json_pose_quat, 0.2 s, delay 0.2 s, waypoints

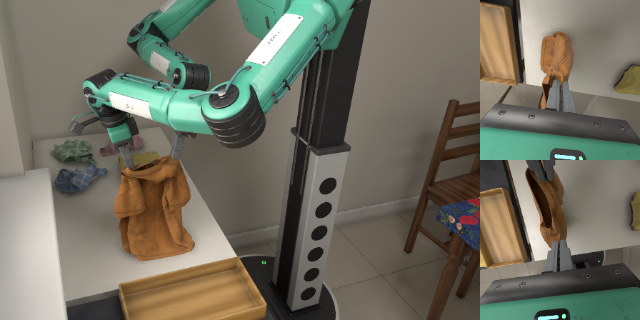R 396 108 1049, 21 -1 -98, 0 -100 1, 2. L 515 110 1040, -22 1 -98, 0 -100 -1, 3. Base. Camera 679 1141 1633, -36 -80 -49, -92 38 7
{"right": {"position": [0.396, 0.108, 1.049], "rotation": [0.005, 0.994, 0.000, 0.105], "gripper": 0.002}, "left": {"position": [0.515, 0.110, 1.040], "rotation": [0.007, -0.994, 0.001, 0.111], "gripper": 0.003}, "base": [0.000, 0.000, 0.000]}

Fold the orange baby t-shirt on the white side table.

{"right": {"position": [0.395, 0.088, 1.037], "rotation": [0.006, 0.994, 0.004, 0.109]}, "left": {"position": [0.515, 0.089, 1.029], "rotation": [0.007, -0.994, 0.001, 0.109], "gripper": 0.002}}
